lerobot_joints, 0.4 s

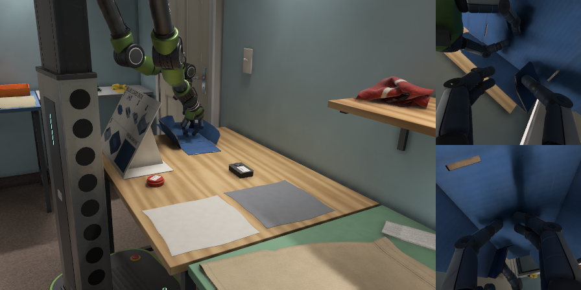R joints -46 27 36 -41 -40 -77, 498 185 23, 4 37 -93, -92 37 11, 17, tips 0 -18 146, 12 17 147, -12 17 146. L joints 10 17 65 -7 -81 -92, 558 241 84, 6 -54 -84, -10 83 -54, 45, tips 0 31 145, 12 -30 147, -12 -30 147. Torso joints 782. Base. Camera -481 -1243 537, 60 74 -32, 78 -62 3
{"right_j1.pos": -45.6, "right_j2.pos": 26.8, "right_j3.pos": 36.2, "right_j4.pos": -40.7, "right_j5.pos": -39.5, "right_j6.pos": -77.2, "right_grip.pos": 14, "right_thumb_x.pos": 0.0, "right_thumb_y.pos": -17.6, "right_thumb_z.pos": 145.6, "right_index_x.pos": 11.5, "right_index_y.pos": 16.9, "right_index_z.pos": 146.7, "right_middle_x.pos": -11.5, "right_middle_y.pos": 16.7, "right_middle_z.pos": 146.4, "left_j1.pos": 9.9, "left_j2.pos": 16.8, "left_j3.pos": 64.9, "left_j4.pos": -7.2, "left_j5.pos": -81.3, "left_j6.pos": -92.3, "left_grip.pos": 35, "left_thumb_x.pos": 0.0, "left_thumb_y.pos": 31.5, "left_thumb_z.pos": 144.9, "left_index_x.pos": 11.5, "left_index_y.pos": -30.4, "left_index_z.pos": 146.6, "left_middle_x.pos": -11.5, "left_middle_y.pos": -29.9, "left_middle_z.pos": 146.6, "t1.pos": 782.2, "forward.pos": 0.0, "left.pos": 0.0, "turn_left.pos": 0.0}

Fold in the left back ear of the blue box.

{"right_j1.pos": -45.4, "right_j2.pos": 27.9, "right_j3.pos": 32.2, "right_j4.pos": -41.5, "right_j5.pos": -37.9, "right_j6.pos": -75.7, "right_grip.pos": 23, "right_thumb_x.pos": 0.0, "right_thumb_y.pos": -27.0, "right_thumb_z.pos": 149.2, "right_index_x.pos": 11.5, "right_index_y.pos": 21.4, "right_index_z.pos": 148.1, "right_middle_x.pos": -11.5, "right_middle_y.pos": 16.8, "right_middle_z.pos": 146.3, "left_j1.pos": 10.1, "left_j2.pos": 17.0, "left_j3.pos": 64.7, "left_j4.pos": -7.4, "left_j5.pos": -81.2, "left_j6.pos": -93.2, "left_grip.pos": 35, "left_thumb_x.pos": 0.0, "left_thumb_y.pos": 31.0, "left_thumb_z.pos": 145.4, "left_index_x.pos": 11.5, "left_index_y.pos": -30.7, "left_index_z.pos": 146.7, "left_middle_x.pos": -11.5, "left_middle_y.pos": -30.1, "left_middle_z.pos": 146.7, "t1.pos": 781.2, "forward.pos": 0.0, "left.pos": 0.1, "turn_left.pos": 0.0}
